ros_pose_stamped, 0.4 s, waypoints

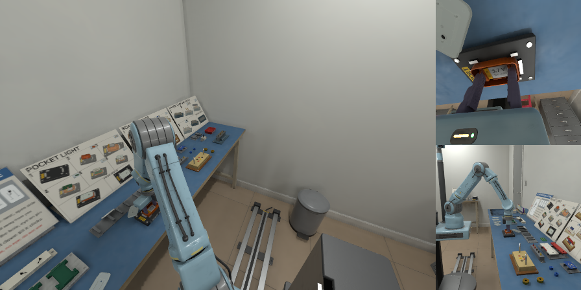R 489 -221 37, 1 1 -100, -1 -100 -1, 42. Base. Camera -20 104 691, 38 -76 -52, -90 -44 0
pose: {position: {x: 0.4891, y: -0.2215, z: 0.0373}, orientation: {x: -1.000, y: 0.005, z: -0.006, w: 0.003}}
gripper: {position: 0.0418}
base: {forward: 0.0000, left: 0.0000, turn_left: 0.000}

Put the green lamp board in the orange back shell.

pose: {position: {x: 0.4890, y: -0.2235, z: 0.0374}, orientation: {x: -1.000, y: 0.005, z: -0.006, w: 0.003}}
base: {forward: 0.0000, left: 0.0003, turn_left: 0.000}
